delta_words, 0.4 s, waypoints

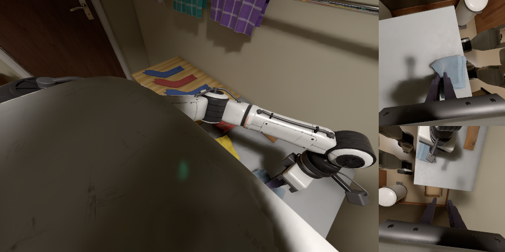R 475 265 -43, 10 99 9, 77 -14 63, 34. L 294 496 89, -12 99 -8, -83 -14 -54, 11. Base. Head 50 55. Camera 1297, 0 82 57, 100 0 0

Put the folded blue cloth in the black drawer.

R right 0 L left 26 up 80 away 11 tipaway 3 ccw 3 tipright 4 close 5 E500500
